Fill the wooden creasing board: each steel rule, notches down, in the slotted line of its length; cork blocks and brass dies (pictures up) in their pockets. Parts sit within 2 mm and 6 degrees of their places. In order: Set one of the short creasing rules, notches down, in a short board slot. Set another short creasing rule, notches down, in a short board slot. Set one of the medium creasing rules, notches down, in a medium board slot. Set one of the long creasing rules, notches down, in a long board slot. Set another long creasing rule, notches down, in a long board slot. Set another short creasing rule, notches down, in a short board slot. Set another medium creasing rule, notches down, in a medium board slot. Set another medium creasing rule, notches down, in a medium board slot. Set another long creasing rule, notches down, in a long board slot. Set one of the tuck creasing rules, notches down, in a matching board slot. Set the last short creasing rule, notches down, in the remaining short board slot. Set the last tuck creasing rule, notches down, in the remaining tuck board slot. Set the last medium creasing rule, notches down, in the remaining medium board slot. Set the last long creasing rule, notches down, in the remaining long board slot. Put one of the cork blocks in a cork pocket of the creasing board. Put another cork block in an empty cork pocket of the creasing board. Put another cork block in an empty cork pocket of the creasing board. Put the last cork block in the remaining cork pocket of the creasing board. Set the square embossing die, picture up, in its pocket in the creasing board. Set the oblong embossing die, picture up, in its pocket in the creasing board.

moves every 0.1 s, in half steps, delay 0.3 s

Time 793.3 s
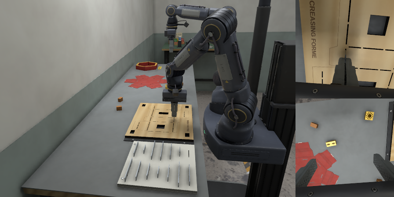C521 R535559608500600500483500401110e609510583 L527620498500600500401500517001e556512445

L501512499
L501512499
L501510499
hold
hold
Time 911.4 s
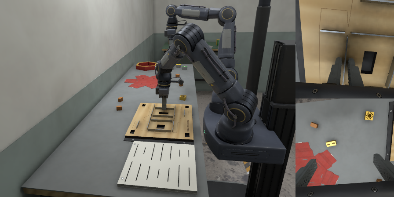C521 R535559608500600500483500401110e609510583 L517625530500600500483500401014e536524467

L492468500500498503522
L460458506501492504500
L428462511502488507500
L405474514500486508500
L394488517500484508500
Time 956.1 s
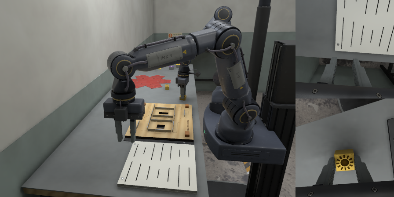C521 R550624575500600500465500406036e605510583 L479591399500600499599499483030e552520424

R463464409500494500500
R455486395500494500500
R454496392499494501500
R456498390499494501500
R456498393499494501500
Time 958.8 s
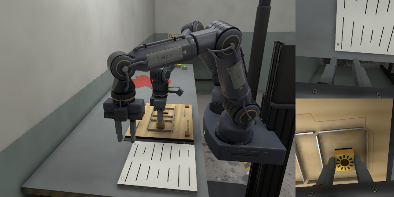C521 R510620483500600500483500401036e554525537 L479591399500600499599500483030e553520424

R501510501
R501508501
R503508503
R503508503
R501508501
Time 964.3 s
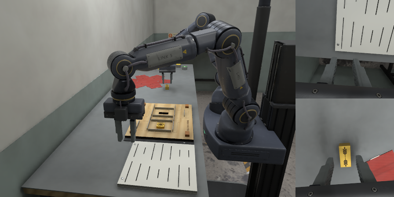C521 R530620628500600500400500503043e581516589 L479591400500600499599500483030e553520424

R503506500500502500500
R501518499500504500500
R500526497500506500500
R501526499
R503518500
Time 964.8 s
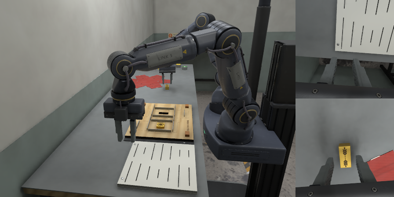C521 R530622627500600500400500504043e580517590 L479591400500600499599500483030e553520424

hold
hold
R501498501501500501460
R501498501500500500460
R501498499500500500460
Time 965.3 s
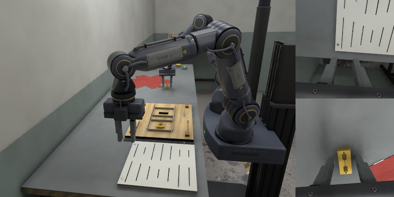C521 R530626627500600500400500506043e578518590 L479591400500600499599500483030e553520424

R501498499500500500460
hold
hold
R501496501
R501480501500498500500
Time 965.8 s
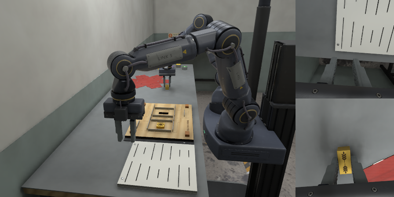C521 R530626627500600500400500506024e578518590 L479591400500600499599500483030e553520424

R501462496500494500500
R498442470499482501500
R493434441499470501500
R492448414500462500500
R488470394500458500500
R488490388500458500500
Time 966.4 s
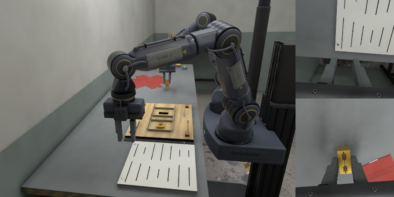C521 R529616622500600500400500495024e585514587 L479590400500600499599500483030e553520424

R487496384500458500500
R487498387500460500500
R488498388500460500500
R488498388497460500500
R488498388497460500500
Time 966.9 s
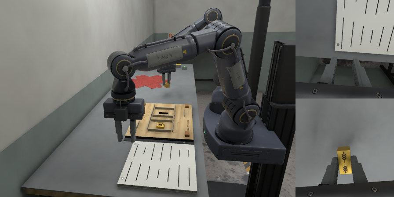C521 R525612594500600501409500459024e590511583 L479591399500600499599499483030e552520424

R487498387500458500500
R488498388500458500500
R488498386500458500500
R488498388499460501500
R487498387499458501500
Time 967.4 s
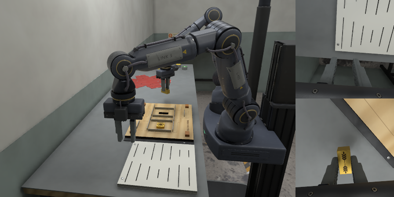C521 R521612564500600501430501428024e586511578 L479591399500600499599500483030e552520424

R487498387497458500500
R488500388499460499500
R490504393500462500500
R490516401499462501500
R492528420499466501500
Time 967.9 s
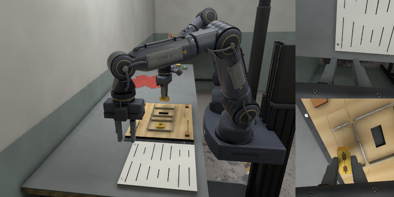C521 R518613535501600500461500408024e575512569 L479591399500600499599500483030e553520424

R495532456499480501500
R500528486500490500500
R501516501
hold
R501498501
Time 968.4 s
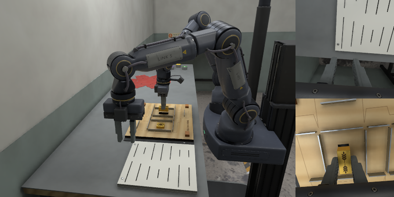C521 R516619518500600500483500401024e565516559 L479591399500600499599500483030e553520424

hold
R503498503
R503500503
R501502504499502501500
R501506504
R503508503
R503510500
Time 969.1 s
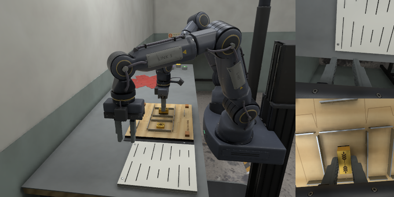C521 R516621519500600500483500401024e565516559 L479591399500600499599500483030e553520424

R503510500
R501508501
R503508503
R503508503
R503506500
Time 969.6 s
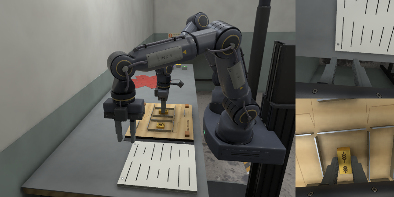C521 R516624519500600500483500401024e563517559 L479591399500600499599500483030e553520424

hold
hold
R501498501
hold
hold
hold
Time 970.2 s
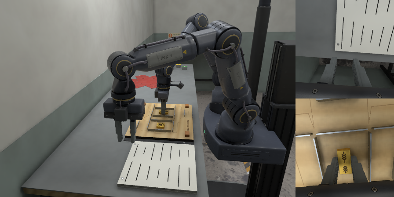C521 R516625519500600500483500401024e563517558 L479591399500600499599500483030e552520424

hold
hold
hold
hold
R501498501500500500513
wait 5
R503496503
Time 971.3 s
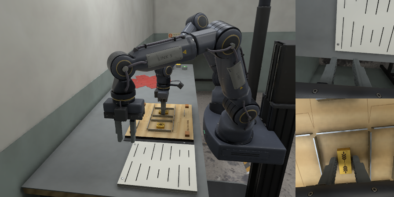C521 R516625519500600500483500401037e563517558 L479591399500600499599500483030e553520424

R504486501
R504470501
R507442504
R511418511500500500540
R524406524500500500540
R537412536500500500540
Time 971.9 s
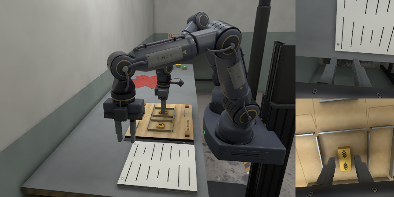C521 R516616519500600500483500401037e566515560 L479591399500600499599499483030e553520424

R552426550500500500538
R559442557
R556456554
R547466546
R534478533
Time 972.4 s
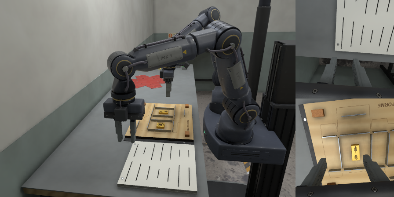C521 R526598529500600500483500401080e585509571 L479591399500600499599499483030e552520424

R522486521
R511494508
hold
hold
hold
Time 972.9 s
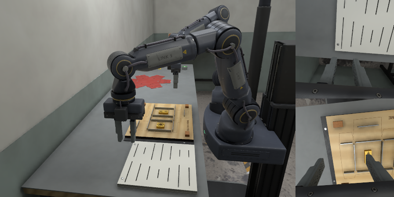C521 R534593536500600500483500401080e596509577 L479591399500600499599500483030e552520424

hold
hold
hold
hold
hold
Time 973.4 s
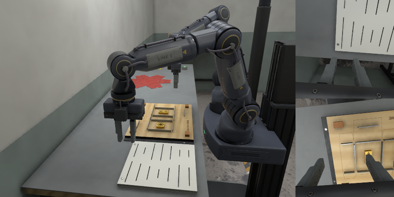C521 R534593536500600500483500401080e595509577 L479591399500600499599500483030e552520424

hold
hold
hold
hold
hold
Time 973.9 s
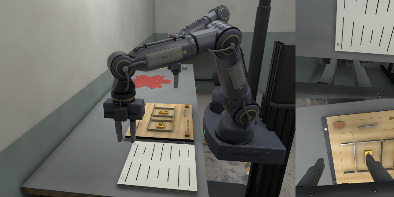C521 R534593536500600500483500401080e595509577 L479591399500600499599500483030e552520424

done
